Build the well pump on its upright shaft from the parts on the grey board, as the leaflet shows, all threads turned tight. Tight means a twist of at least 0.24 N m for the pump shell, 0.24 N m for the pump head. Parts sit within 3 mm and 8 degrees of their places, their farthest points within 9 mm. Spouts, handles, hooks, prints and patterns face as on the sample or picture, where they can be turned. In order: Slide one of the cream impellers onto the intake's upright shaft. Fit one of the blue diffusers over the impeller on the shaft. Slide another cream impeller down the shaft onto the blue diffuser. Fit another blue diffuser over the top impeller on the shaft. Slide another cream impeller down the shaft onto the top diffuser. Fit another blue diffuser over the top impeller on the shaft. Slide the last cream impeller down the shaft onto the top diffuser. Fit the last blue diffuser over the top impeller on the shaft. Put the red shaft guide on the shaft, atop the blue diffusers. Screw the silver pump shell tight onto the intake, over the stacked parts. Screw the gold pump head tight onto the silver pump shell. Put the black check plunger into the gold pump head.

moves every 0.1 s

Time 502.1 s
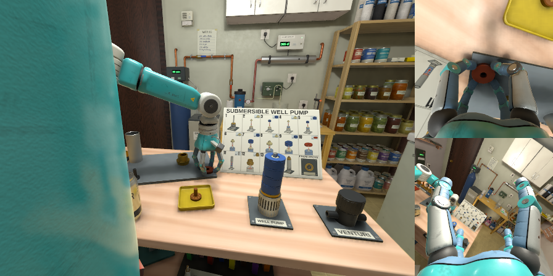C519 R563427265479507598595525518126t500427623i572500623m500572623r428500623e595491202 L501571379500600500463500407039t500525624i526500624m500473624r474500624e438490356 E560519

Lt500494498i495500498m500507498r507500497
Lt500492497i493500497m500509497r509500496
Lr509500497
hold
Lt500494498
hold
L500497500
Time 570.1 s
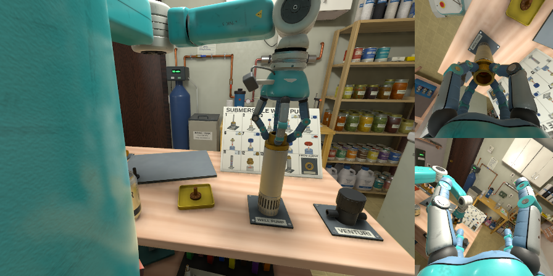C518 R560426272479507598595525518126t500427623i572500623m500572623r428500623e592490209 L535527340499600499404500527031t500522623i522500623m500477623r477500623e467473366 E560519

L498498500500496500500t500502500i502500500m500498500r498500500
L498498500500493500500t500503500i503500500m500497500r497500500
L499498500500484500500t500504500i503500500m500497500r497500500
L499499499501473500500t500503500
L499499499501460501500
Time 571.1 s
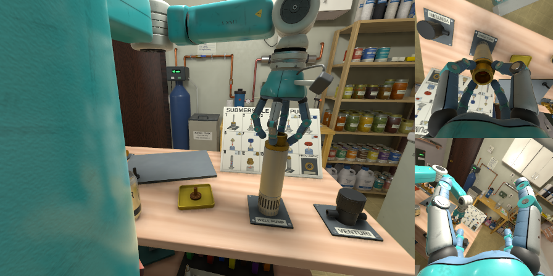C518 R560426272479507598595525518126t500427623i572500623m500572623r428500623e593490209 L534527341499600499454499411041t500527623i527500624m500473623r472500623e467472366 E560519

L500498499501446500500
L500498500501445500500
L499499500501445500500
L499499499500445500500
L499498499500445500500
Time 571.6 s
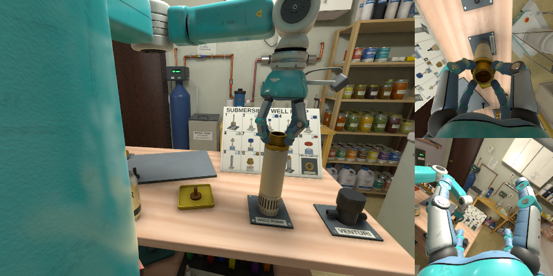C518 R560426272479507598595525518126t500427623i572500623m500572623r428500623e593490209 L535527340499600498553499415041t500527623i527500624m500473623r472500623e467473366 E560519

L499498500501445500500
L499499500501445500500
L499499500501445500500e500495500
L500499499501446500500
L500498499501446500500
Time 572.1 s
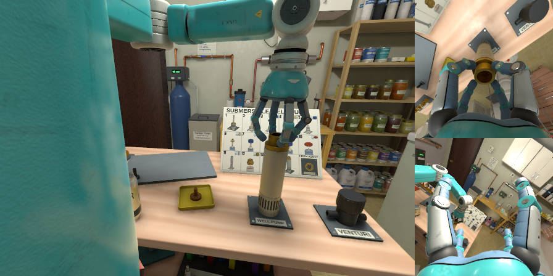C519 R563427265479507598595525518126t500427623i572500623m500572623r428500623e595491202 L537528333500600499600500493041t500527623i527500624m500473623r472500623e469472359 E560519

L499499499501445500500
L499499500500445500500
L499499500500445500500
L499498500501445501500
L500498499501445501500
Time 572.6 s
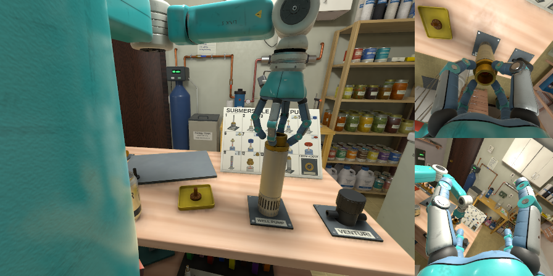C519 R563427265479507598595525518126t500427623i572500623m500572623r428500623e595491202 L537528333499600499547502588041t500527623i527500624m500473623r472500624e469473359 E560519

L500499499501445500500
L499499500501445500500e501497500
L499498500501445500500
L500498499501445500500
L499499499501447500500
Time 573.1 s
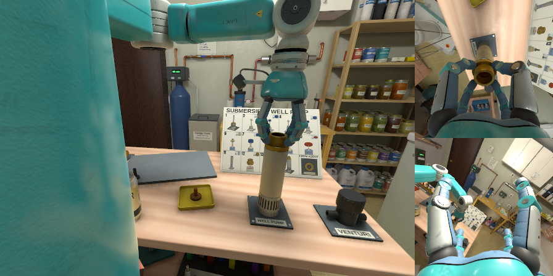C519 R563427265479507598595525518126t500427623i572500623m500572623r428500623e595491202 L537528333499600499448500585041t500527623i527500624m500473623r472500624e469472358 E560519

L499499500500456500500
L499499500500467500500t500497501i495500500m500505500r505500500
L499499500500482500500t500496501i494500500r506500500
Lt500495500i494500500m500505500
Lt500494500i494500500m500501500r506500500
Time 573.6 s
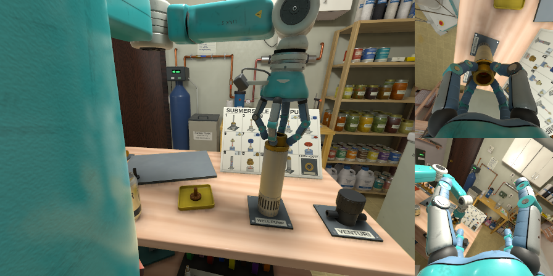C519 R563427265479507598595525518126t500427623i572500623m500572623r428500623e595491202 L537528333499600498418500558034t500523623i523500624m500475624r476500624e469472359 E560519

Lt500494499i498500499r501500499
Lt500494500m500500499
Lt500493497i487500495m500514495r513500495
Lt500487493i477500489m500524489r524500489
L500498499t500486492i476500488m500525488
L500498499m500523489
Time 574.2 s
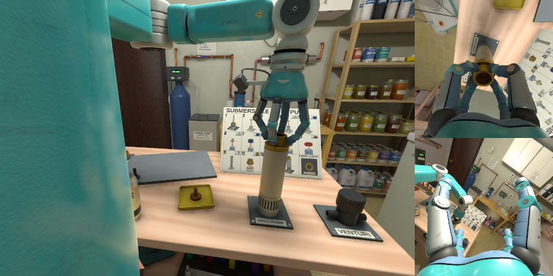C519 R563427265479507598595525518126t500427623i572500623m500572623r428500623e595491202 L537528333499600498418500558030t500520623i521500623m500477623r478500623e469472358 E560519

Li478500489
L500498498t500487493
hold
Lt500486493i477499488m500523489r524499489
Lt500484491i474499486m500526487r526499486
L500498499500508500500t500481489i471499482m500529483r530499482
L500498499500522500500
L500498499500536500500r530499483e501498501
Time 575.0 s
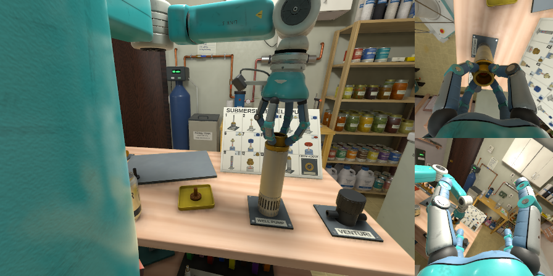C519 R563427265479507598595525518126t500427623i572500623m500572623r428500623e595491201 L537528333499600499428500570029t500520623i520500623m500477623r478500623e469472358 E560519

L500498498499547500500i471499483m500529484r530499483
L500498498499553500500
L500498498499555499500
L500498498499555499500
L499498497499555500500
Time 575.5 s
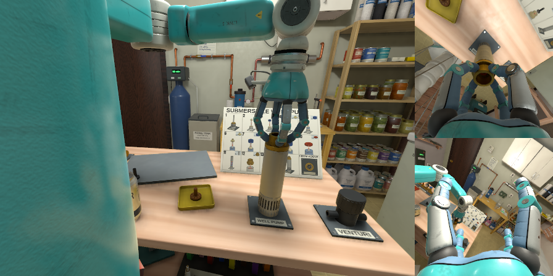C519 R563427265479507598595525518126t500427623i572500623m500572623r428500623e595491201 L537528334499600499526501596029t500520622i520500623m500477623r478500623e469473358 E560519

L499498497499556500500
L499498497499556500500
L498498497499556500500e501497500
L498498497499555500500
L498498497499555500500
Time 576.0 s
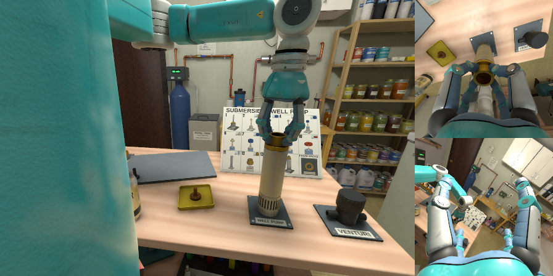C519 R563427265479507598595525518126t500427623i572500623m500572623r428500623e594491201 L537528333499600499597501526029t500520622i520500623m500477623r478500623e469472358 E560519

L497498497499556500500
L497498498499556500500
L497498498499555500500
L497498498499555500500
L497498499499555501500
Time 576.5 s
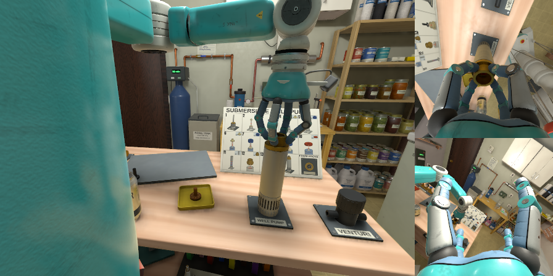C519 R563427265479507598595525518126t500427623i572500623m500572623r428500623e594491201 L538528333500600499570499429029t500520622i520500623m500477623r478500623e469474358 E560519

L497498499499556501500
L497498499499556500500
L497498500499555500500
L497498500499555500500
L497498500500555500500
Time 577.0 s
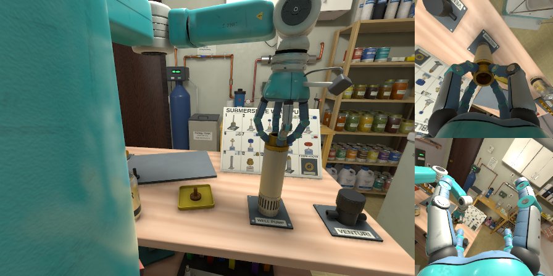C519 R563427265479507598595525518126t500427623i572500623m500572623r428500623e594491202 L537528333500600499473499404029t500520622i520500623m500477623r478500623e469475359 E560519

L498498500500555500500e500497500
L498498500499555500500
L498498500499555500500
L499498500500555500500
L499498500500555500500
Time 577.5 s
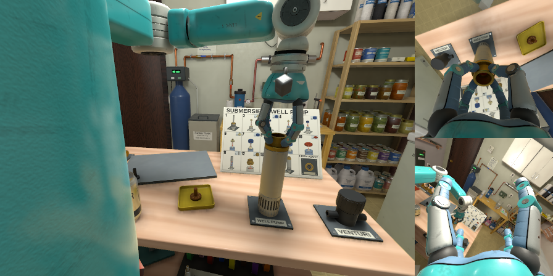C519 R563427265479507598595525518126t500427623i572500623m500572623r428500623e595491201 L537528333500600499403499475029t500520622i520500623m500477623r478500623e469474359 E560519

L499498500499550500500
L500498500500541500500i471499483r529499483
L500498499500528500500
L500498499500513500500
Li471499483r529499484
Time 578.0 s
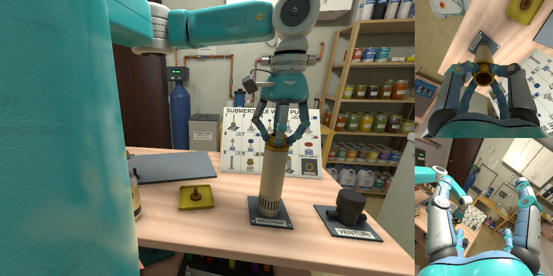C519 R563427265479507598595525518126t500427623i572500623m500572623r428500623e595491201 L537528333499600499404500528029t500520622i520500623m500477623r478500623e469475358 E560519

Li471499483r529499484
Li471499483r529499484
L500498499500499500500t500490495i484499493m500516493r516499493
Lt500499500i499500500m500501500r501500500
L500498499500497500500t500501500i501500500m500499500r499500500
L500498499500495500500t500502500i503500500m500497500r498500500
L500498499500488500500t500503499i503500499m500497499r497500499
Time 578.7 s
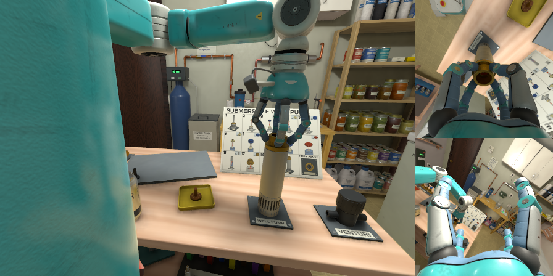C519 R563427265479507598595525518126t500427623i572500623m500572623r428500623e595491202 L537528333499600499403500524034t500522623i522500624m500475623r475500624e469475359 E560519

L500499500500478500500t500504500i506500500m500496500r496500500
L499499500501466500500t500505500i505500500m500498500r497500500
L499499500501454501500r498500500e501497500
L499498499501448501500t500502500
L499498500501446500500
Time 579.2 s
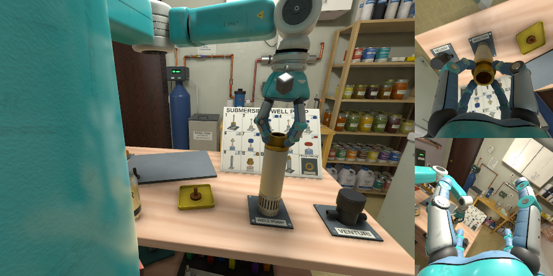C518 R561426272479507598595525518126t500427623i572500623m500572623r428500623e593490209 L535527340499600499411498455042t500528623i528500623m500472623r472500623e468473366 E560519

L499499500501445500500
L499499500500445500500
L499499499501445500500
L499499499501445500500
L499499499501446500500e500496500
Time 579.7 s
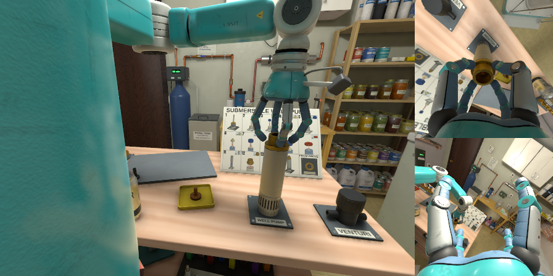C518 R560426272479507598595525518126t500427623i572500623m500572623r428500623e592490209 L535527340499600499494499400042t500528623i528500623m500473623r472500623e467474366 E560519

L499498500501445500500
L499498500501445500500
L499499499501445500500
L499499500501445500500
L500499499501445500500
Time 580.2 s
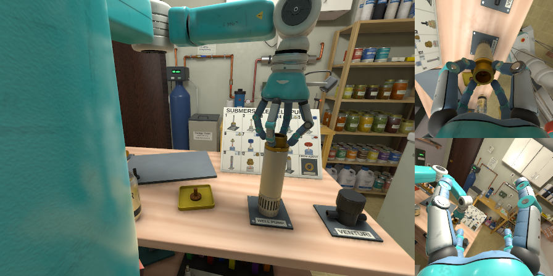C519 R563427265479507598595525518126t500427623i572500623m500572623r428500623e595491201 L537528333499600499583500444042t500528623i528500623m500473623r472500623e470474358 E560519

L500498499501451500500
L499498500500461500500
L499498500500474500500t500496500i494500500m500505500r505500500
hold
Lt500496500r505500500
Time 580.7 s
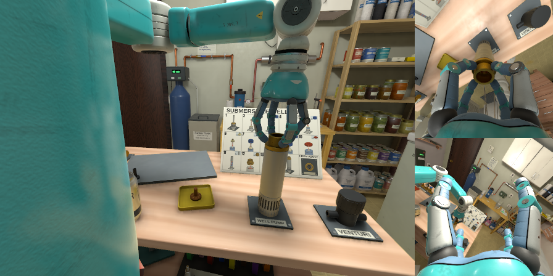C519 R563427265479507598595525518126t500427623i572500623m500572623r428500623e595491202 L537528333499600499600501503036t500525623i525500624m500475623r475500623e470474358 E560519

L499499499500500500500t500496500m500505500r505500500
Lt500501500i499500499m500505500r505500500
Lt500501500m500501500r505500500
Lt500495498i491500497m500506497r507500497
L500499500500505500500t500486494i480500491m500517491r517500491
L500499500500512500500t500484493i476500489m500521489r521500488
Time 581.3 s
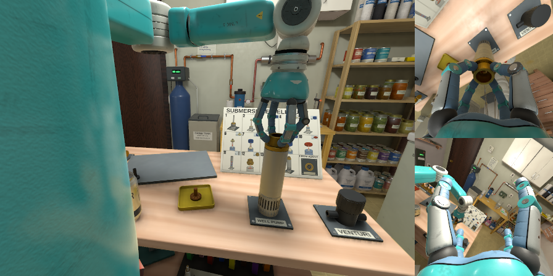C519 R563427265479507598595525518126t500427623i572500623m500572623r428500623e595491202 L537528333499600498600501500031t500523623i523500623m500479623r479500623e470474358 E560519

L499499500500526499500t500486494e499497500
L499498500500542499500r520500490
L499498499499551500500
L500498499499554500500m500519491
L500498499499555500500
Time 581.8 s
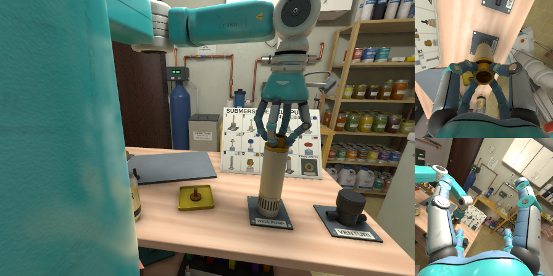C519 R563428265479507598595525518126t500427623i572500623m500572623r428500623e595491201 L537529333499600499571500430030t500522622i523500623m500479622r480500623e469474358 E560519

L500498499499555499500t500485493i476500488m500522489r522500488
L500498499499555499500t500483492i473500486m500525487r525500486
L499498498499555500500t500481490i471500483m500527484r527500483
L499498498499555500500
L499498498499555500500
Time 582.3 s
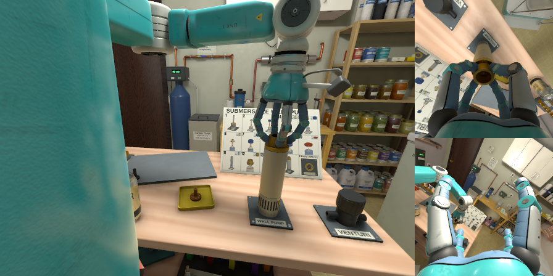C519 R563428265479507598595525518126t500427623i572500623m500572623r428500623e594491201 L537529333499600499475499403029t500522622i522500623m500479622r480500622e469475358 E560519

L499498498499547500500r527499484
L499498498500533500500
L499498498500523500500
L499498498499519500500
L498498498499516500500
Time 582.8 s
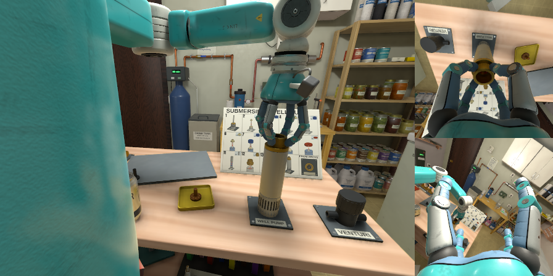C519 R563427265479507598595525518126t500427623i572500623m500572623r428500623e594491201 L537529334499600499424499435029t500522622i522500623m500479622r480500622e469475358 E560519

L498498498500512500500e500496500
L498498498500510500500
L498498498500510500500
L498498498500508501500i471499483m499527485r527499484
L498498498500505501500i471499483m499527485r527499484
